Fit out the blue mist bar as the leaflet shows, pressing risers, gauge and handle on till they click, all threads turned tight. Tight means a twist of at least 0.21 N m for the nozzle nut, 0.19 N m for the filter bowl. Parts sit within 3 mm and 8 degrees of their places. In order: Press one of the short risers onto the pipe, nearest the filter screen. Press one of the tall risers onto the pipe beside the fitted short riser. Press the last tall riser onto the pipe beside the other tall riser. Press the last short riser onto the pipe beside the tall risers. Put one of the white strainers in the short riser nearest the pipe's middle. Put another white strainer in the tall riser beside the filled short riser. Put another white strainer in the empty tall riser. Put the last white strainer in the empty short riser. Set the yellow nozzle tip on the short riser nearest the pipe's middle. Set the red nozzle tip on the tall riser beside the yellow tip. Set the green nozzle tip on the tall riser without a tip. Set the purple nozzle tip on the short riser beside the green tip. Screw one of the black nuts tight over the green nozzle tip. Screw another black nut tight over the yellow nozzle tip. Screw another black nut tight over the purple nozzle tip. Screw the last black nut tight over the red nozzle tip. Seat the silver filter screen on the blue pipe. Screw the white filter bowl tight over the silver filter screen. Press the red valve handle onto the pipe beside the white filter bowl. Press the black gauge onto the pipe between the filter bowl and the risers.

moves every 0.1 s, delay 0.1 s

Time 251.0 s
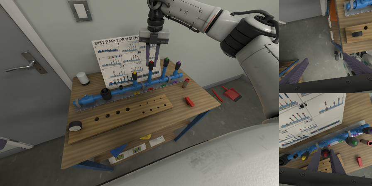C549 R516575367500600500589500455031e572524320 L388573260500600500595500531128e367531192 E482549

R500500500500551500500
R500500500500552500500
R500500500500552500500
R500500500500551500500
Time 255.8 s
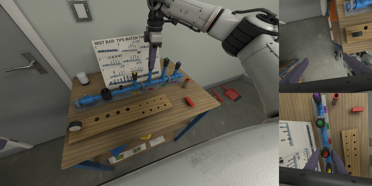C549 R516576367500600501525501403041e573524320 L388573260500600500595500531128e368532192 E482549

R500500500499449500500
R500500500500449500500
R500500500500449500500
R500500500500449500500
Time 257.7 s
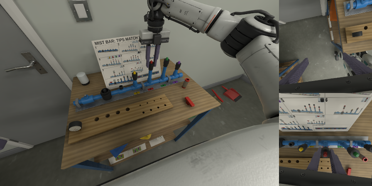C549 R516576367500600500599500515031e572524320 L388573260500600500595500531128e368531192 E482549

R500500500500535500500
R500500500500544500500
R500500500500548500500
R500500500500549500500
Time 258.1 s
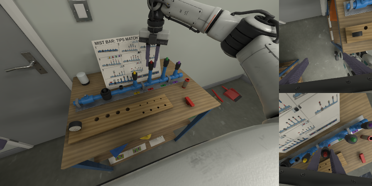C549 R516576367500600500584500446031e572524320 L388573260500600500595500531128e367531192 E482549

R500500500500549500500
R500500500500549500500
R500500500500549500500
R500500500500549500500
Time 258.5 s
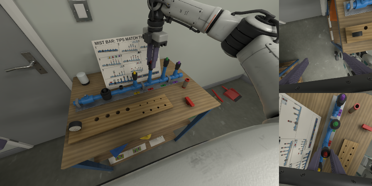C549 R516576367500600500524500403031e573524320 L388573260500600500595500531128e367531192 E482549

R500500500500549500500e501495499
R500500500500549500500
R500500500500549500500
R500500500500549500500
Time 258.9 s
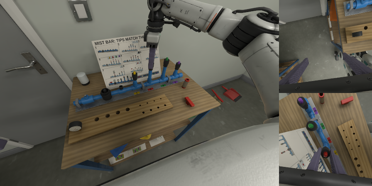C549 R516576367500600500459500409031e573523320 L388574260500600500595500531128e367532192 E482549

R500500500500549500500
R500500501500549500500
R500500501500549500500
R500500501500547500500
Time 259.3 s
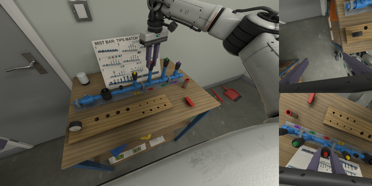C549 R516576367500600500404500471031e573523320 L388574260500600500595500531128e368532192 E482549

R500500501500541500500
R500500501500535500500
R500500501500531500500
R500500501500530500500
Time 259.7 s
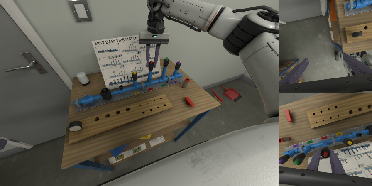C549 R516576367500600500403500523031e573522320 L388574260500600500595500531128e368532192 E482549

R500500501500531500500
R500500501500530500500
R500500500500522500500
R500500500500515500500
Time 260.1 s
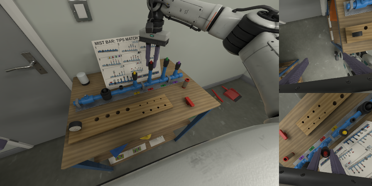C549 R516576367500600500418500557030e572522320 L388574260500600500595500531128e367532192 E482549

R500500500500512500500
R500500500500500500500
hold
hold
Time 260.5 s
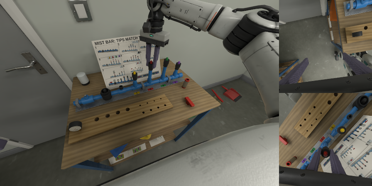C549 R516576367500600500420500560030e572522320 L388574260500600500595500531128e368532192 E482549

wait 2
R500500500500501500500
R500500500500511500500
R500500500500522500500
R500500500500518500500
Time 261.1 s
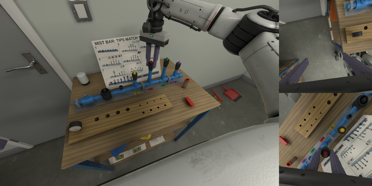C549 R516576367500600500426500568030e572522320 L388574260500600500595500531128e367532192 E482549

hold
hold
R500500500500502500516
hold
hold
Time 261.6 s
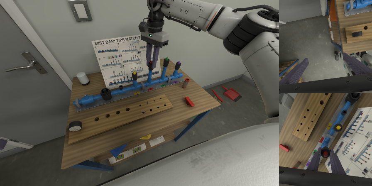C549 R516576367500600500433500574030e573522320 L388574260500600500595500531128e367532192 E482549

hold
hold
hold
R500498500
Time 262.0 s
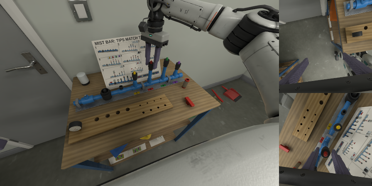C549 R516576367500600500434500575046e573522320 L388574260500600500595500531128e368532192 E482549

R500491500
R500482500500498500500
R503475499500488500500
R508472497500477500500
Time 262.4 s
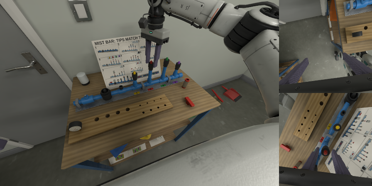C549 R516569367500600500428500570046e572519319 L388574260500600500595500531128e368532192 E482549

R519477493500469500500
R530485490500464500500e528492491
R538497490500461500500e536495488
R541507490500458500500e539503487
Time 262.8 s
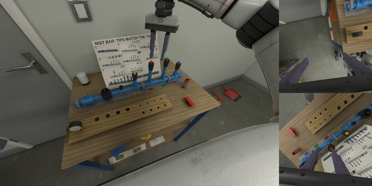C549 R526562364500600501405500531046e583516315 L388574260500600500595500531128e368532192 E482549

R541515492499457500500
R541518495499457500500
R540520498500457500500
R540521500500457499500
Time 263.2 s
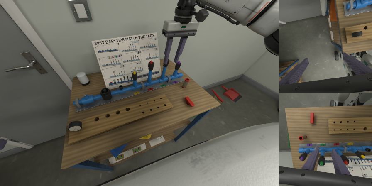C549 R545569361499600500406500466046e599522309 L388573260500600500595500531128e368532192 E482549

R539522502500457499500
R538524505499457500500
R537525507499457500500
R536526508500457500500
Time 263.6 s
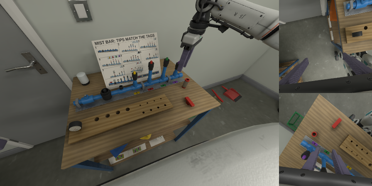C549 R564580363500600500455499411046e608528304 L388573260500600500595500531128e367532192 E482549

R533528509501457500500
R529530509500458499500e508507493
R520529506500466499500
R510523504501476500500
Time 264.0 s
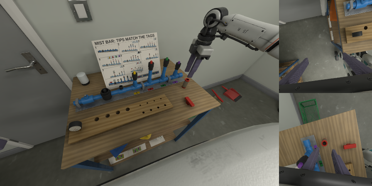C549 R576593366500600500513500401046e612532300 L388573260500600500595500531128e367531192 E482549

R505513502500487500500
hold
R499500500
hold
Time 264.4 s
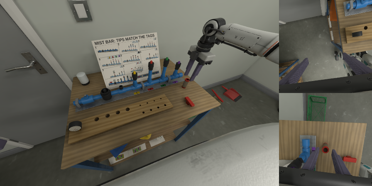C549 R578597367500600499525499403046e612533300 L388573260500600500595500531128e367531192 E482549

R500501500501500500500
R500510500
R500519500500501500500
R500522500500501500500
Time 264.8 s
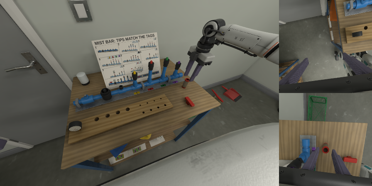C549 R578601367500600500524500403046e613534300 L388573260500600500595500531128e367531193 E482549

R500520500
R500512500
R500504500
hold
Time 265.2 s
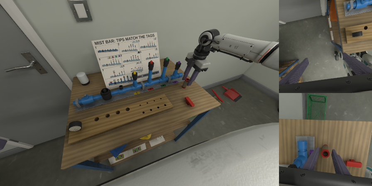C549 R578607367500600500524500403046e613536300 L388573260500600500595500531128e367531192 E482549

R500500500500500500460
R500500500500500500460
R500500500500500500460
hold
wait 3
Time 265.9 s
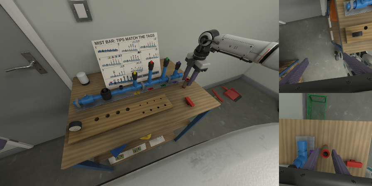C549 R578607367500600500524500403026e613536300 L388573260500600500595500531128e367531192 E482549

R500499500500500500473
R500497500
R499488500
R496478498
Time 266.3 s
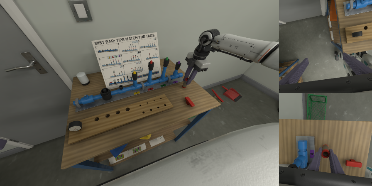C549 R577603366500600501524501403026e613535300 L388573260500600500595500531128e367531192 E482549

R487478492
R475483485
R464486480
R456487477e493492506
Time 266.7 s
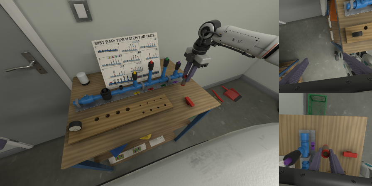C549 R565595359500600501524501403026e612533300 L388573260500600500595500531128e367531192 E482549

R453489476
R452491477
R451492479
R450492481
